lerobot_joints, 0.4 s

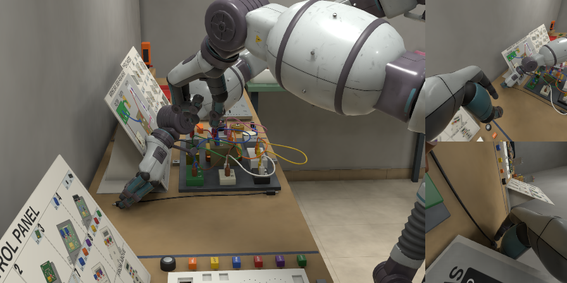R joints 69 29 -87 73 79 -16 -71, 831 -7 18, 70 5 -71, -6 100 1, 11, tips 22 35 153, 23 80 155, 9 54 93. L joints 59 60 -45 110 84 -64 16, 634 219 300, -17 -29 -94, -87 50 0, 11, tips 22 -36 153, 24 -80 155, 9 -54 93. Torso joints 560. Base. Camera 658 1147 582, -4 -94 -34, -100 5 0
{"right_j1.pos": 69.5, "right_j2.pos": 29.3, "right_j3.pos": -87.3, "right_j4.pos": 73.4, "right_j5.pos": 79.4, "right_j6.pos": -16.2, "right_j7.pos": -71.2, "right_grip.pos": 9, "right_thumb_x.pos": 21.5, "right_thumb_y.pos": 35.5, "right_thumb_z.pos": 153.2, "right_index_x.pos": 23.2, "right_index_y.pos": 79.9, "right_index_z.pos": 154.5, "right_middle_x.pos": 8.7, "right_middle_y.pos": 54.2, "right_middle_z.pos": 92.6, "left_j1.pos": 59.0, "left_j2.pos": 59.5, "left_j3.pos": -45.4, "left_j4.pos": 109.5, "left_j5.pos": 84.4, "left_j6.pos": -64.2, "left_j7.pos": 15.9, "left_grip.pos": 9, "left_thumb_x.pos": 21.6, "left_thumb_y.pos": -36.0, "left_thumb_z.pos": 153.2, "left_index_x.pos": 23.5, "left_index_y.pos": -80.1, "left_index_z.pos": 154.9, "left_middle_x.pos": 8.7, "left_middle_y.pos": -54.3, "left_middle_z.pos": 92.8, "t1.pos": 560.1, "forward.pos": 0.0, "left.pos": 0.0, "turn_left.pos": 0.0}

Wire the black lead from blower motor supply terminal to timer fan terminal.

{"right_j1.pos": 69.4, "right_j2.pos": 29.2, "right_j3.pos": -87.4, "right_j4.pos": 73.2, "right_j5.pos": 79.8, "right_j6.pos": -16.0, "right_j7.pos": -71.8, "right_grip.pos": 5, "right_thumb_x.pos": 21.3, "right_thumb_y.pos": 40.4, "right_thumb_z.pos": 153.2, "right_index_x.pos": 23.2, "right_index_y.pos": 76.8, "right_index_z.pos": 154.5, "right_middle_x.pos": 8.7, "right_middle_y.pos": 54.3, "right_middle_z.pos": 92.7, "left_j1.pos": 59.1, "left_j2.pos": 59.5, "left_j3.pos": -45.4, "left_j4.pos": 109.4, "left_j5.pos": 84.4, "left_j6.pos": -64.2, "left_j7.pos": 15.9, "left_grip.pos": 9, "left_thumb_x.pos": 21.7, "left_thumb_y.pos": -35.4, "left_thumb_z.pos": 153.2, "left_index_x.pos": 23.4, "left_index_y.pos": -80.4, "left_index_z.pos": 154.9, "left_middle_x.pos": 8.7, "left_middle_y.pos": -54.5, "left_middle_z.pos": 92.0, "t1.pos": 559.7, "forward.pos": 0.1, "left.pos": 0.1, "turn_left.pos": 0.0}
